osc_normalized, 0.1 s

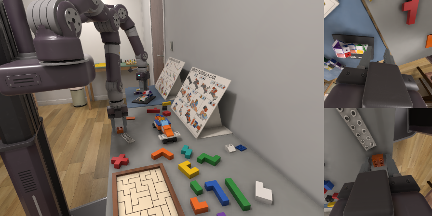R 230 31 20, -1 -1 -100, -99 12 0, 45. L 478 339 115, 0 0 -100, -78 -62 0, 38. Base. Camera 91 -806 447, 38 85 -37, 91 -42 -3

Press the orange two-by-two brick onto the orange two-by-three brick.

[0.000, 0.003, -0.001, 0.000, 0.000, 0.000, 0.05, 0.000, 0.000, 0.000, 0.000, 0.000, 0.000, 0.18, 0.000, 0.000, 0.000]
